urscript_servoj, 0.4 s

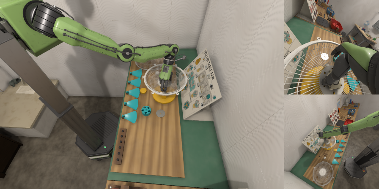R joints 39 35 35 -108 140, 407 -558 166, 0 -7 -100, -98 -19 1, 89, tips 17 -7 123, 23 97 126, 6 98 125, -10 40 66. Torso joints 929. Base. Camera -153 -857 887, 44 42 -79, 62 -78 -7
servoj([0.6863, 0.6174, 0.6186, -1.8915, 2.4348])
rq_move(17)
set_thumb([0.017, -0.007, 0.123])
set_index([0.023, 0.097, 0.126])
set_middle([0.006, 0.098, 0.125])
set_ring([-0.010, 0.040, 0.066])
set_torso([0.929])
set_base([0.000, 0.000, 0.0000])

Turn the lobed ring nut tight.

servoj([0.6946, 0.6491, 0.5946, -1.9624, 2.4257])
rq_move(26)
set_thumb([0.015, -0.004, 0.124])
set_middle([0.006, 0.097, 0.125])
set_base([0.000, 0.000, -0.0004])
